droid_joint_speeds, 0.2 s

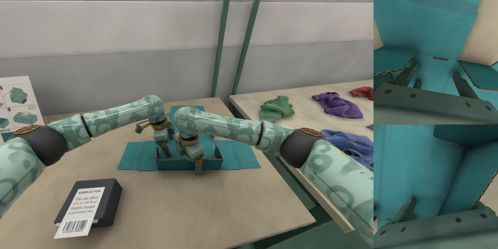R joints 86 10 -85 83 112 -113 -15, 505 -9 817, -3 -3 -100, -83 -56 4, 101. L joints 88 21 -86 73 112 -91 -14, 589 75 817, 0 -21 -98, 100 -2 1, 89. Torso joints 239. Base. Head 0 41. Camera 192 0 1282, 76 0 -65, 0 -100 0

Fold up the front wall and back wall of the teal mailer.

[-0.08, 0.00, 0.01, -0.02, -0.09, 0.03, -0.04, 0.09, 0.00, -0.01, 0.00, -0.02, 0.00, 0.00, -0.01, 0.18, -0.001, 0.000, 0.000, 0.00, 0.00, 0.00]
